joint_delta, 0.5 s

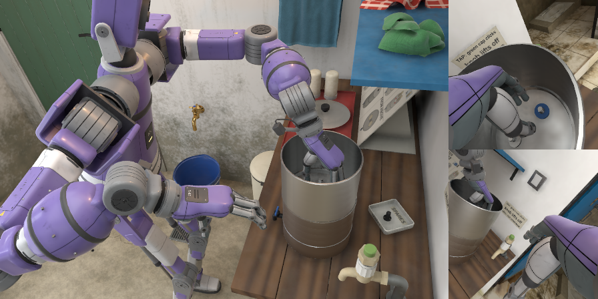R joints 147 108 -113 136 -98 57 -167, 379 -321 350, 29 10 -95, 90 30 31, 96, tips 15 -12 123, 21 106 124, 4 106 125, -13 107 122. L joints 102 15 -90 84 68 -64 55, 531 -81 228, -16 -7 -98, -92 37 12, 39, tips 15 -19 125, 24 -73 126, 6 -74 125, -10 -42 61. Torso joints 504. Base. Camera 538 -721 921, -26 70 -66, 96 25 -12

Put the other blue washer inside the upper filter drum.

R500500500500500500500500 L578641550623571439455505t500503500i500496500m500497500r500502505 B500500500
